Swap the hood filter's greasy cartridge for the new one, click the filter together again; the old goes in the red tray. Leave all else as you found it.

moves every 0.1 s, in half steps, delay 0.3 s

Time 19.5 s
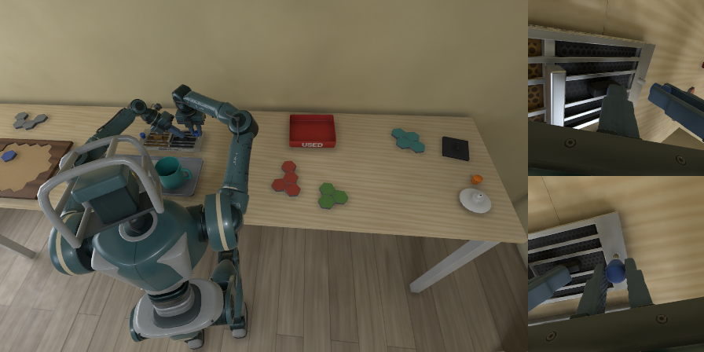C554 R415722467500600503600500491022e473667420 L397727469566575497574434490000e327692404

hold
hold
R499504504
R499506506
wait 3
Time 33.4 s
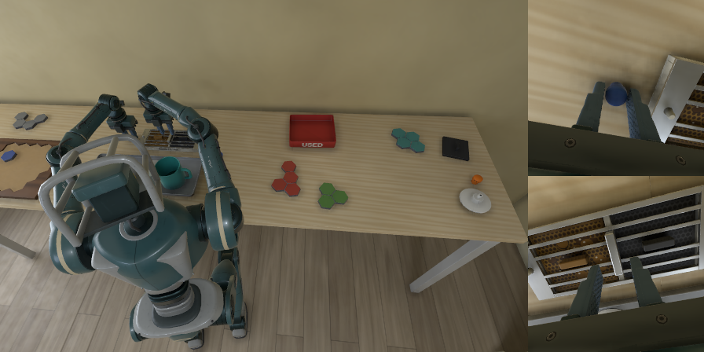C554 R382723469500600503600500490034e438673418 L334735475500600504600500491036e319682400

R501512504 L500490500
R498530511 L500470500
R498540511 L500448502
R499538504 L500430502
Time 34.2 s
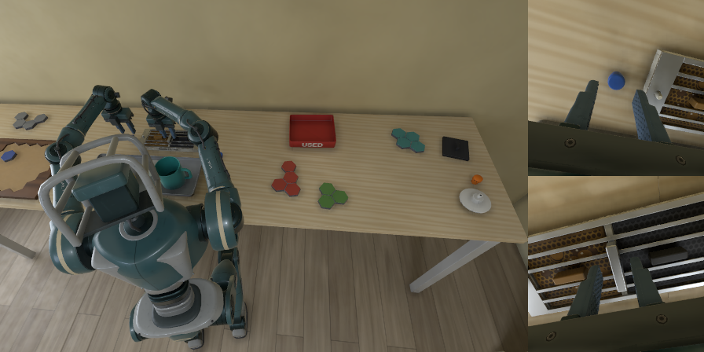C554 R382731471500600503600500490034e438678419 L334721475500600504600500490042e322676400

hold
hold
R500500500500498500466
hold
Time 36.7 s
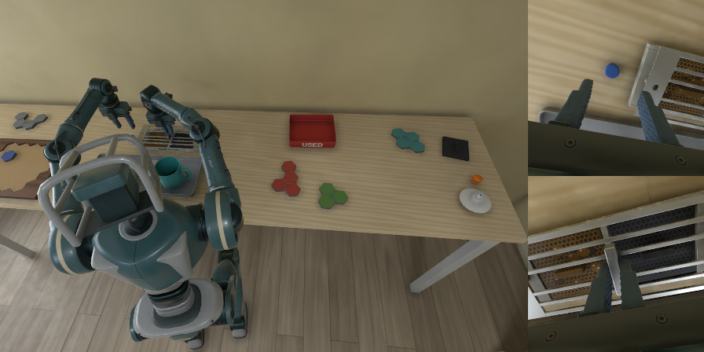C554 R387723471501600504599500486011e443672420 L339717474500600504600500491060e323674400

R612500510498530500500 L593520487e528502509
R610500511500530500500 L577518488
R609500509500530500500 L557512492
R609500509500530500500 L533506494
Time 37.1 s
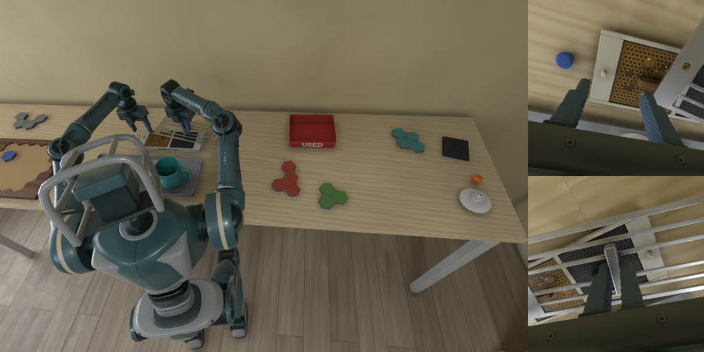C554 R410721473501600503594500465011e465669421 L358721471500600504600500491060e327673401

R610500511500530500500e574494481
R608500511500530498500
R607500509500530498500
R591522508500524500500
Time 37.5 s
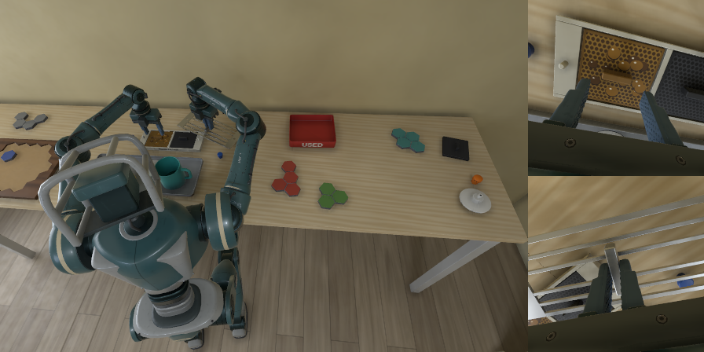C554 R435722475501600503583501444011e484668417 L367723470500600504600501491060e331674402

R564550505500516500500
R533558504498510500500
R511548502500504500500
R502536500 L500500500
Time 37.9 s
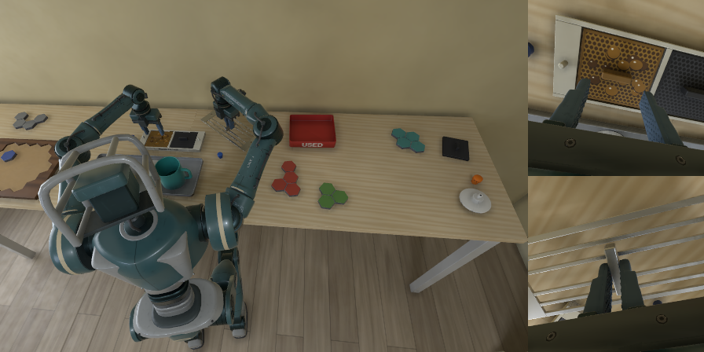C554 R454727476502600503572500430011e496671414 L367723470500600504600500491060e331674402

R500526498
R500516500
hold
hold
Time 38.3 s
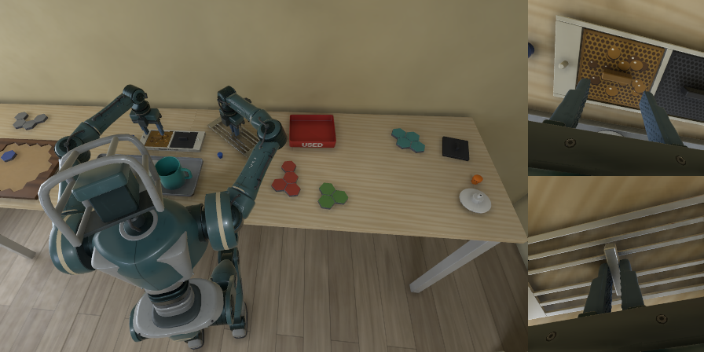C554 R456736476502600503570500429011e497675414 L367723470500600504600500491060e331674402

R500500500
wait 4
R500500500500500500521
hold
hold
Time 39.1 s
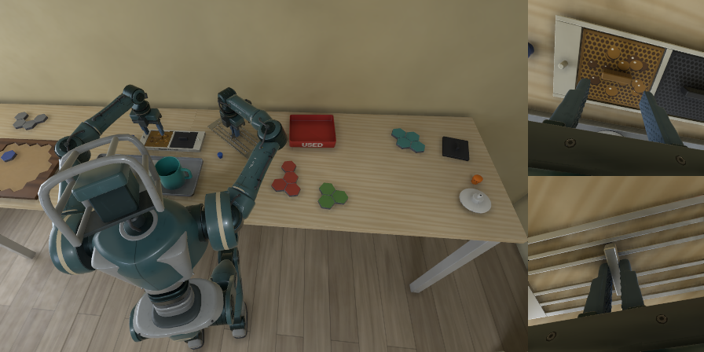C554 R456736476502600503570500429011e497675414 L367723470500600504600500491060e331674402

hold
hold
hold
R500486500
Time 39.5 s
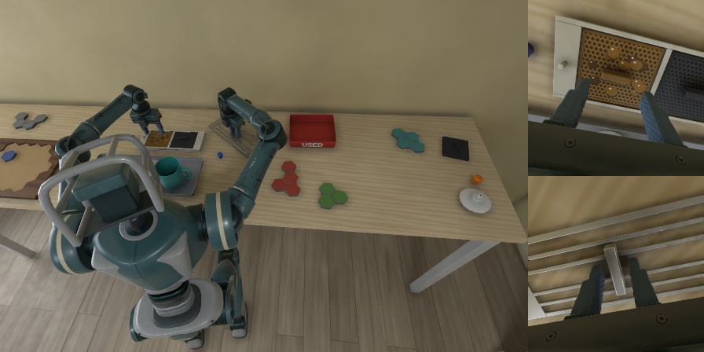C554 R456736476502600503570500429032e497675414 L367723470500600504600500491060e331674402

R498460500
R478442500501494504468
R446442495504482509500
R419456490507474515500
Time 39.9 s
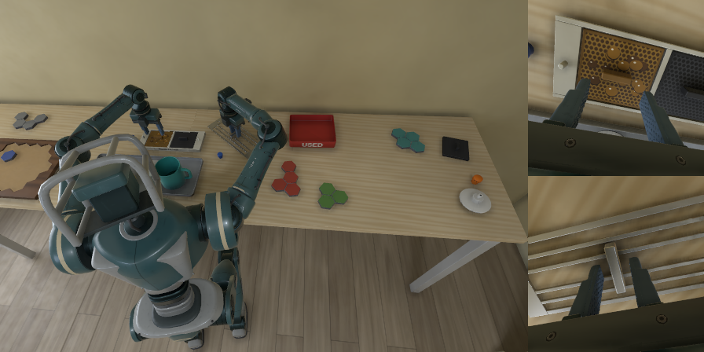C554 R455732476502600503570500429032e497673414 L367723470500600504600500491060e331674402

R400480486507468517500
R392496485509466519500
R390502485510466521500e472504513
R392500485508466521500e468504514
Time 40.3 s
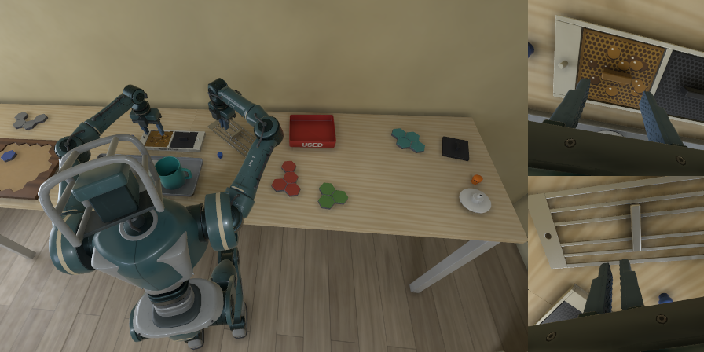C554 R439723475491599507582511443002e493671415 L367723470500600504600500491060e331674402

R392498485508466521500e462510517
R392500485510466521500e462518517
R394498485510466521500e460518515
R406498485507470519500e462514513
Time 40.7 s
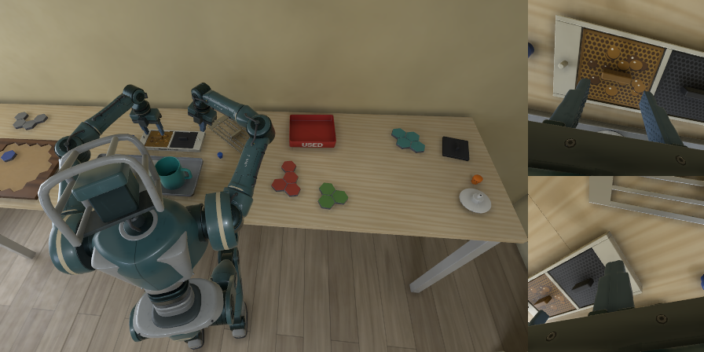C554 R415723472474596509591527467000e486672418 L367723470500600504600500491060e331674402

R426498487505476515500
R454500494504486509500
R481500497503494504500
hold
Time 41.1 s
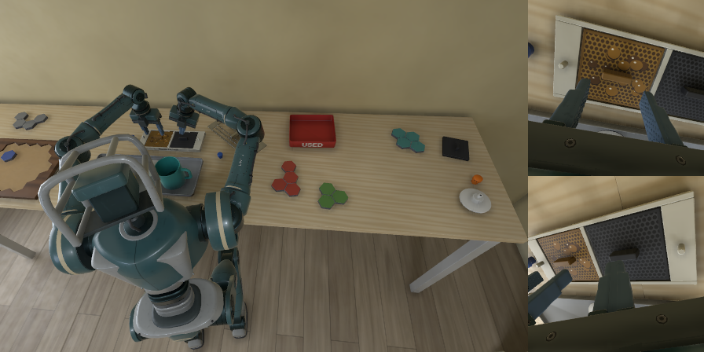C554 R394722469460591507591541490000e477676421 L367723470500600504600500491060e331674402

hold
hold
R500500502
R500502502 L500504502
R501518504 L499520508
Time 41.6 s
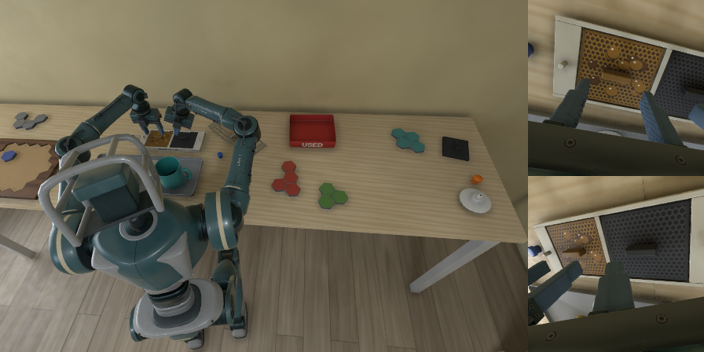C554 R392722468458591507590542493000e476676422 L367723470500600504600500490060e331674402

R502532510 L500538512
R502536510 L500544510
R501532504 L501536504
R500530500 L500520500
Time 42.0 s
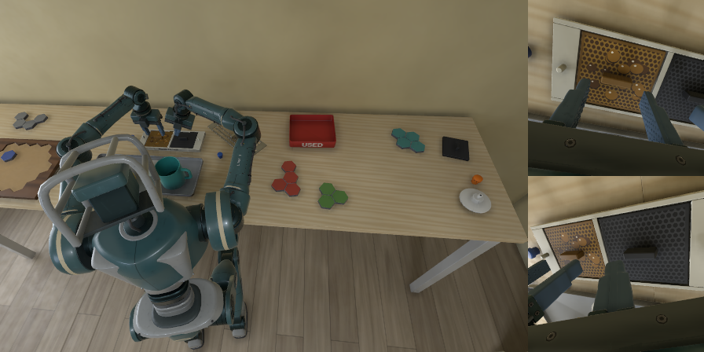C554 R392726470458591507590542493000e475678422 L367727471500600503600500491060e332676403

R500536498
R502538498498500498500
L498504502500500500460
L498504502500500500460
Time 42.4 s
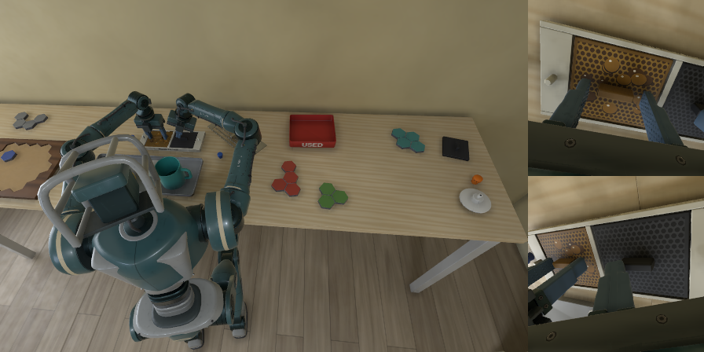C554 R392729470457590508590544494000e476680423 L367732471500600504600500490060e331679403

L501502504500500498460
L501500504500500498460
L501502504500500500490
L501502504500500500490
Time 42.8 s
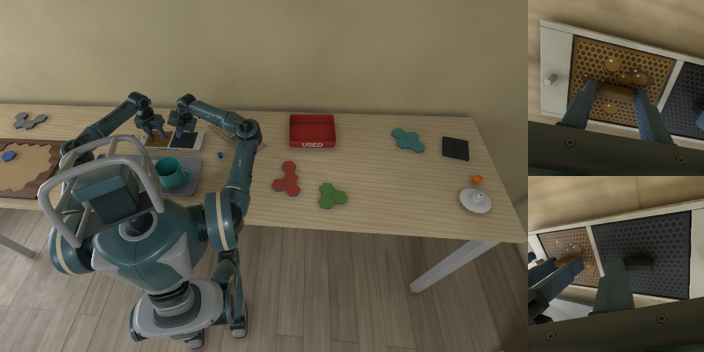C554 R392729470456589508589544494000e477680423 L367732471500600504600500490040e331679403

L501500504500500500490
L501490504
L501478504
L501464504
L499456504
L498458502
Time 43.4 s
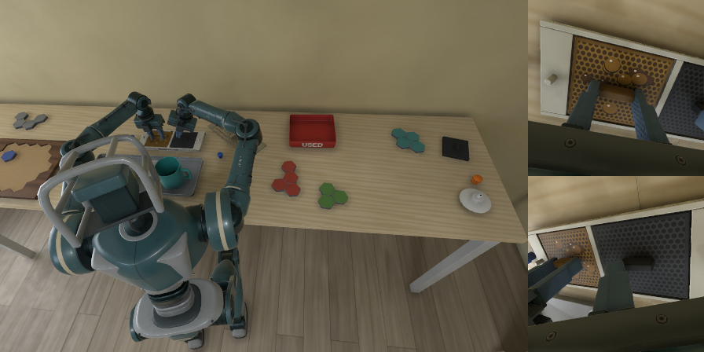C554 R392729470456590508589544494000e477680422 L367731471500600504600500490039e331679403

L500466502498500500500
L500480502
L500496502
hold
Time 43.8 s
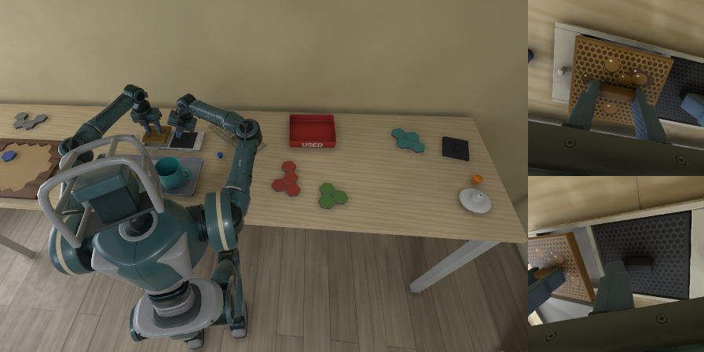C554 R392729470456589508589544494000e477680423 L367721471500600504600500491039e333675403

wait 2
L499504504
L497506507
L499506506
hold
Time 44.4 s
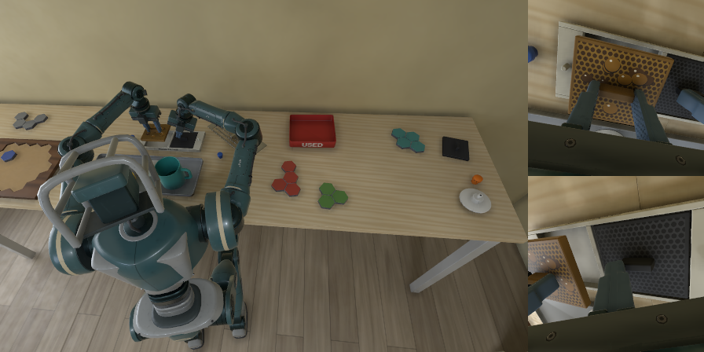C554 R392729470456589508589544494000e477680423 L367720471500600504600500491039e333674403

hold
R500516498 L499476504500490500500e509482496
R502494498497500494534 L498448500500482500500e513468494
R508466497499500494500 L501426486500474500500e504460489
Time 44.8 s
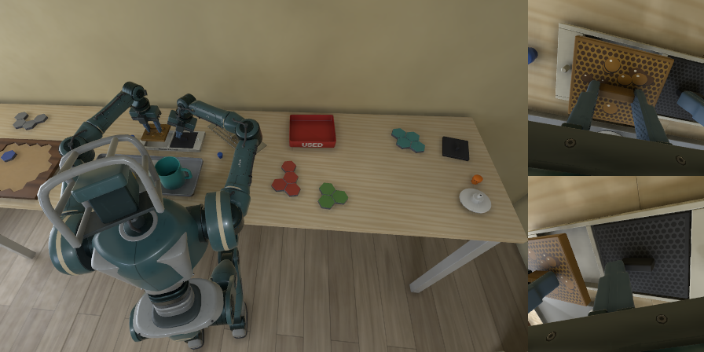C554 R392729470456589508589544494000e477680423 L367721472500600504600500491039e334675403

R519440493501498494500 L506418464500470500500e489454482
R545442478502492487500 L508432442500472500500e460454473
R573456466500488480500 L509458427500478500500e443460468
R584460460500488476500 L508480430498486498500
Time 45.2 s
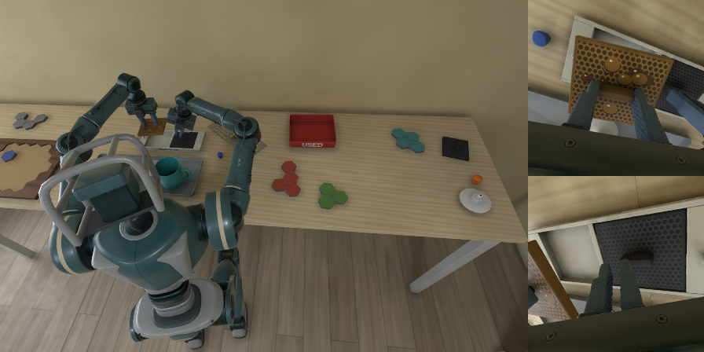C554 R394722469460591507591541494019e476676422 L367706468499600504600500509039e334666400

R586462460502488475500 L507494446498492498500
R586462460502486475500 L503500471
R588462460499486474500e541466470
R587460462499488474500
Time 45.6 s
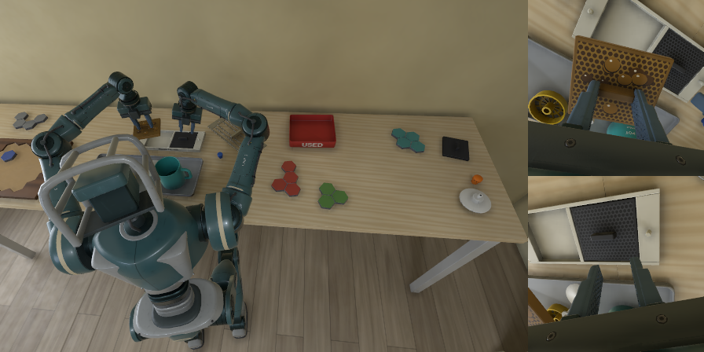C554 R411712461475597505597525502034e486669417 L368700454499600504598500521039e323660394

R581462463500488476500
R566470470500490480500
R549478479499492486500
R526488489499496492500
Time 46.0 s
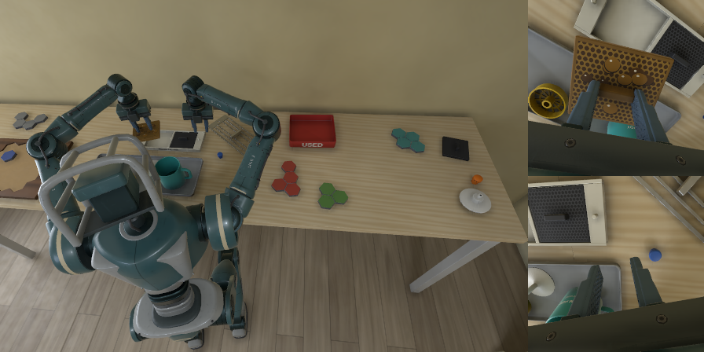C554 R430704452493600504599507512034e495662410 L368700453499600504598500521039e322660394

hold
hold
hold
hold
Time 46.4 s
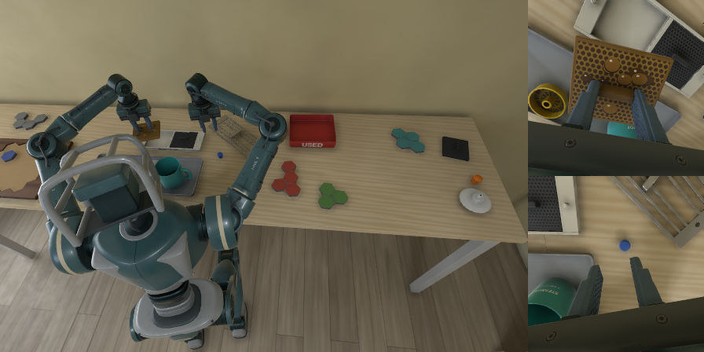C554 R436700449499600503599500516034e498661408 L368700453499600504598500521039e322660394

hold
L502498498
L502496498
hold
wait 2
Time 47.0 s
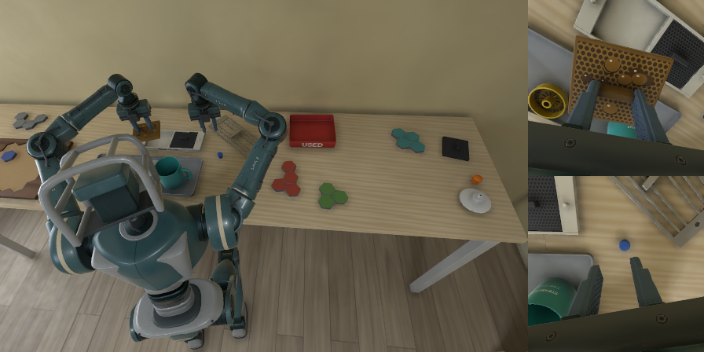C554 R436700449499600503599500516034e498661408 L369700453499600504598500521039e322660394

B500499500
B500497499
L502500500 B500494498
B500491497
B499489497
B499486496
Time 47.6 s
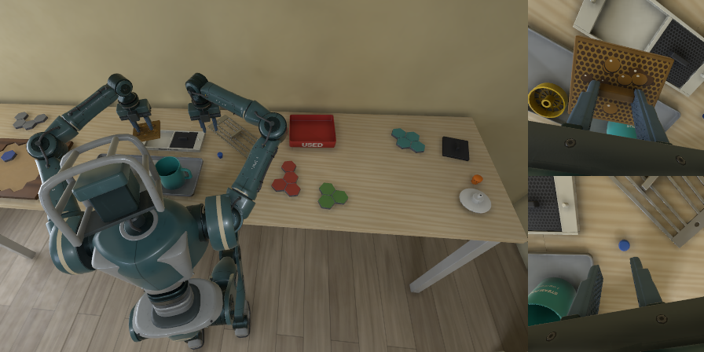C554 R437700449499600503599500515034e500661408 L370700453499600504598500521039e324660394

B499483495
B500481494
L500500500 B500479493
B499476493
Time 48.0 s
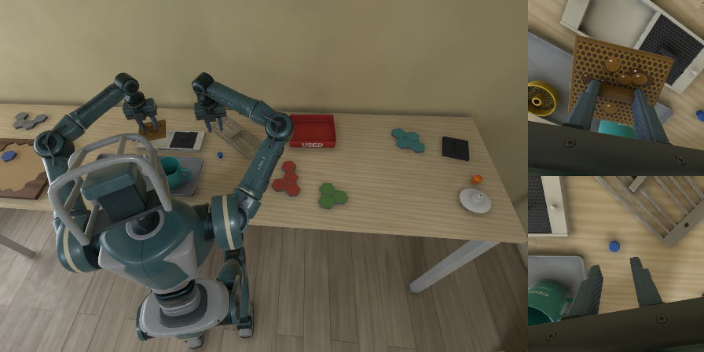C554 R444700449499600503599500514034e507661407 L377700454500600504598500520039e331660396

B499474492
B499472492
B499471491
B498469490
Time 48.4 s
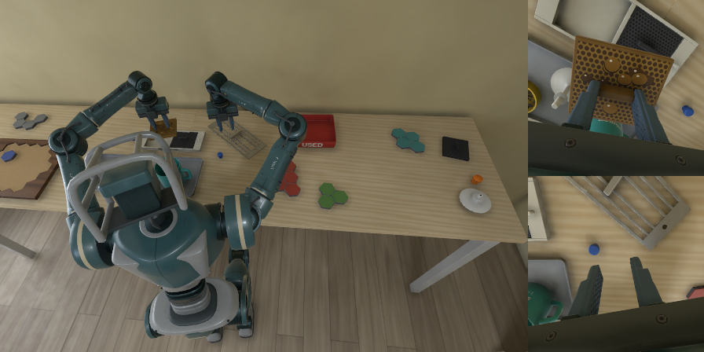C554 R456701450499600503599500512034e519661407 L389700456500600504598500518039e342660399

B498467490
B499465490
B499464489
B498464489
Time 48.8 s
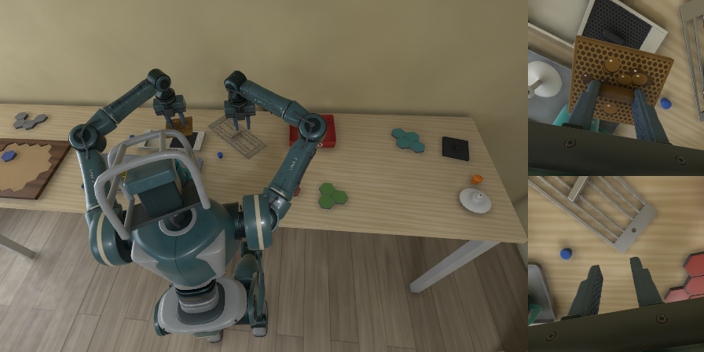C554 R473700450500600503600500509034e535661405 L406700458500600504599500515039e358660402

B498463489
R500500498 B499462488
B499461488
B498461488
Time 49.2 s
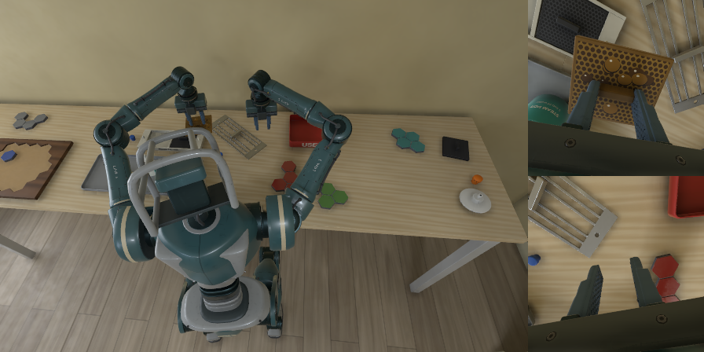C554 R494701449500600503600500506034e554661402 L427700459500600504599500512039e377660406

B498461488
B498461488
B498462489
B499463489
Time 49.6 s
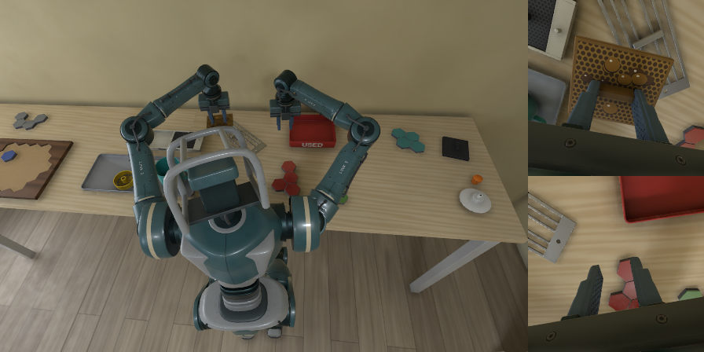C554 R515701448500600503600500502034e574661398 L449700460500600504600500508039e398660409

B499463489
B498463489
B498465489
B499466489
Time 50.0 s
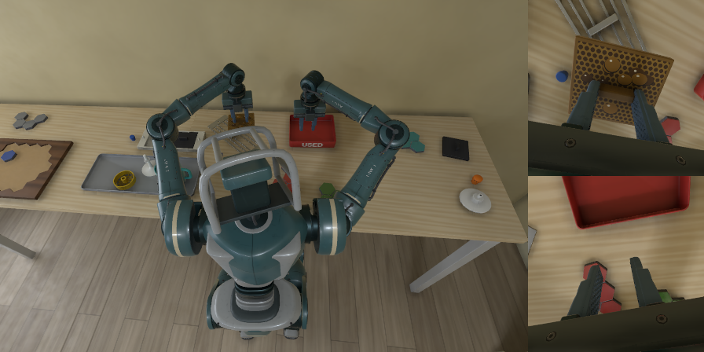C554 R536701446500600503600500499034e593661394 L471700461500600504600500504039e417660411

B499467490
B499469491
B499471491
B499473492
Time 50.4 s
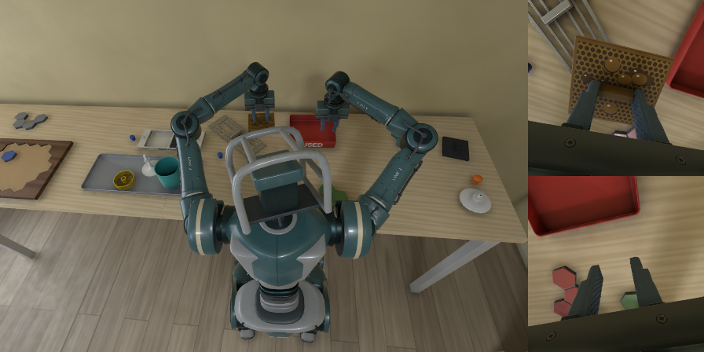C554 R556701443500600503600500495034e611661390 L491700460500600504600500501039e435660412

B499475493
B499477493
B499479493
B499482494
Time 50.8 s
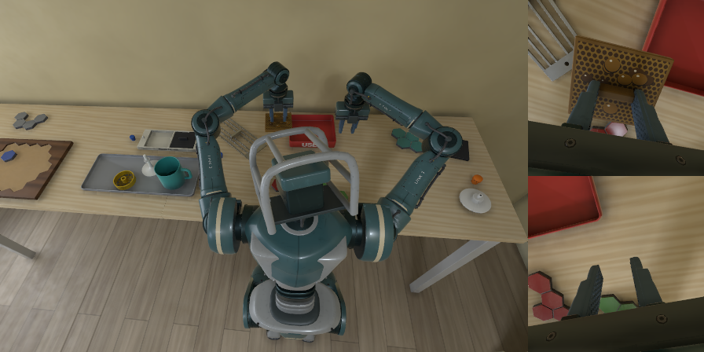C554 R572701441500600503600500493034e624661386 L507700459500600504600500498039e450660413

B499484495
B500487496
B500490497
B500492498
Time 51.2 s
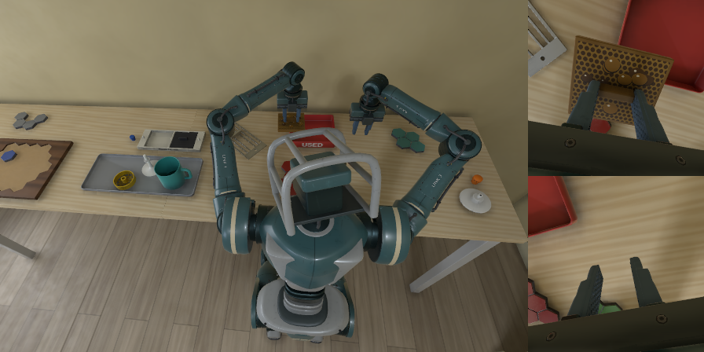C554 R583701438500600503600500491034e634661383 L518700458500600504600500496039e460660413

B500495499
B500498499
hold
hold
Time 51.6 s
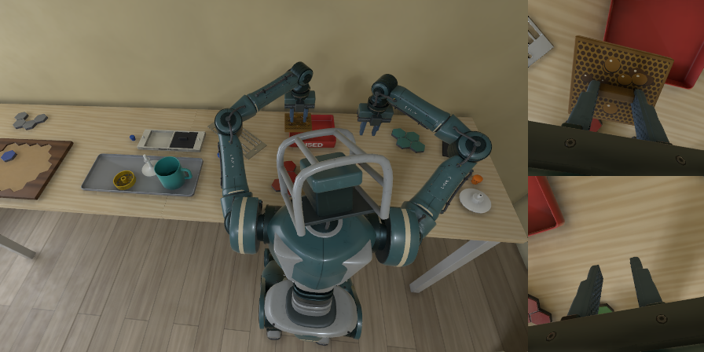C554 R588701437500600503599500490034e638661382 L524700458500600504600500496039e464660413

hold
L520510519
L540522540
L555532555500502502500
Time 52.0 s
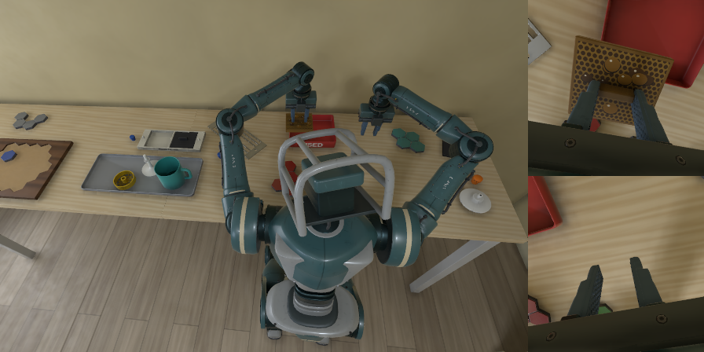C554 R588701437500600503599500490034e638661382 L524700458500600504600500496039e464660413

L558538563
L552556554502502500500
L540576542
L523586526
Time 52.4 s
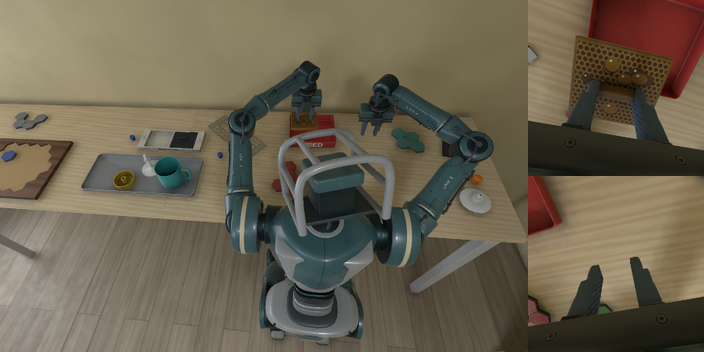C554 R588701437500600503599500490034e638661382 L533705467500600503600500495039e482666416

L508584511e500534510
L502564502
L500540500
L500528500
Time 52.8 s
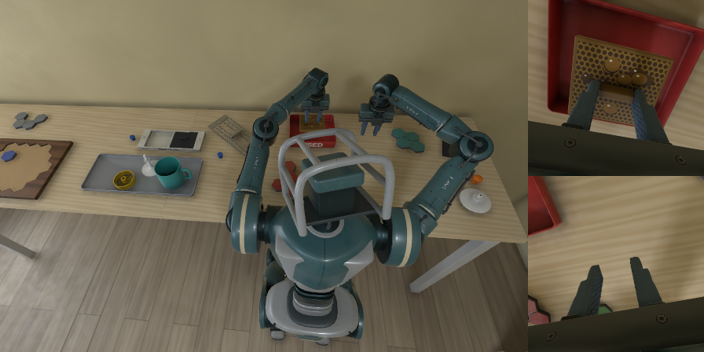C554 R589701437500600503599500490034e638661382 L541722475500600503600500494039e490676418

L500522500
L500512500
hold
hold
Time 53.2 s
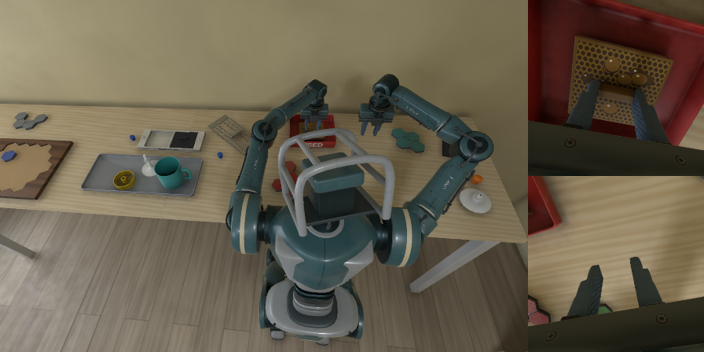C554 R588701437500600503599500490034e638661382 L541731475500600504600500494039e489679419

L500500500500500500517
hold
hold
hold
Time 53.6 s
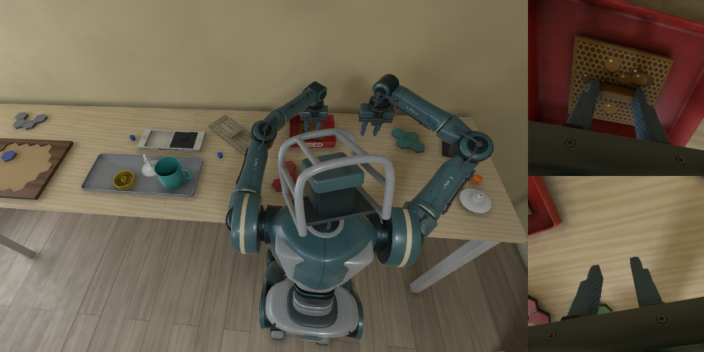C554 R588701437500600503599500490034e638661382 L541732475500600504600500494041e489680419

R502500500500502500526 L500496500
R525500502502514498500 L500474500
R556500504503528495500 L500446500
R581500508503542495500 L499422496500502500500
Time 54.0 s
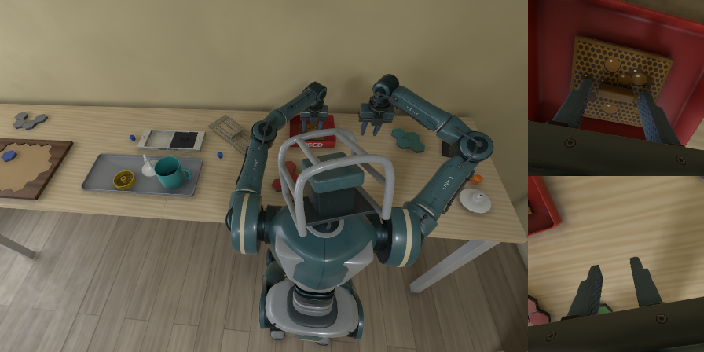C554 R589701437500600503599500489036e638661382 L541732475500600504600500494056e489680419

R597500509503552495500 L496406491500504500500
R605500509505554493500 L489400486500504500500
R605500509504554491500e523502469 L480404481500504500478e492448487
R601498508505554493500 L459432473e448448493
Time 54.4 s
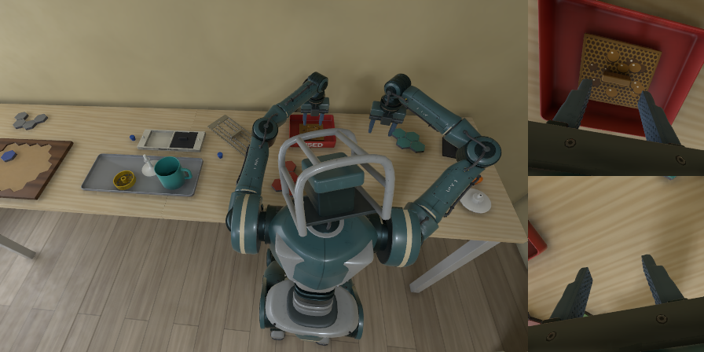C554 R605701439505600505592498460060e644663376 L540716474501600504600500493056e491673417

R597498507505552493500 L436462461498502500500
R597500509504552491500 L418484454
R601500510504552491500 L414496451
R603498508505554493500 L412500449
